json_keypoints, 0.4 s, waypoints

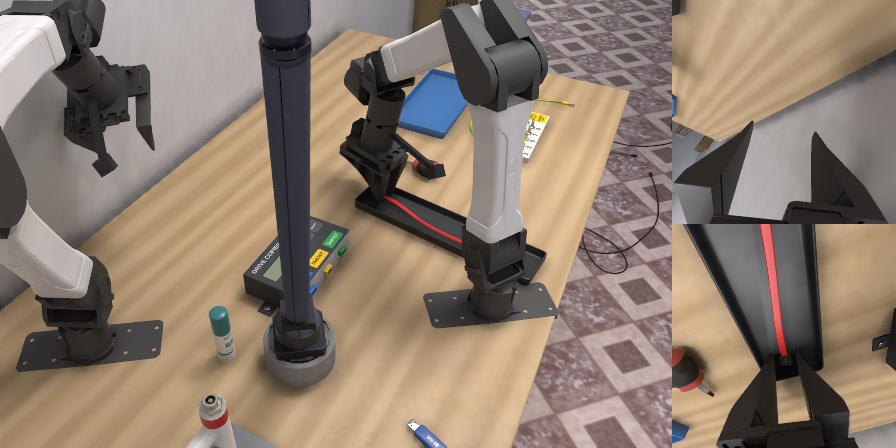R 326 -185 21, 5 15 -99, -70 71 8, 28. L 299 241 178, 47 -15 -87, 5 99 -14, 75. Camera -507 12 708, 74 -9 -67, -13 -99 0
{"right": {"points": [320.3, -203.3, 140.0, 342.6, -202.2, 19.6, 309.1, -168.1, 23.3]}, "left": {"points": [242.2, 258.7, 282.6, 301.3, 287.9, 171.7, 296.6, 194.0, 185.1]}}

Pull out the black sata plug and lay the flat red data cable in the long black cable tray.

{"right": {"points": [316.4, -205.6, 150.9, 340.6, -203.1, 31.0, 307.1, -169.1, 34.5]}, "left": {"points": [242.2, 258.8, 282.6, 301.3, 288.0, 171.6, 296.6, 194.1, 185.0]}}
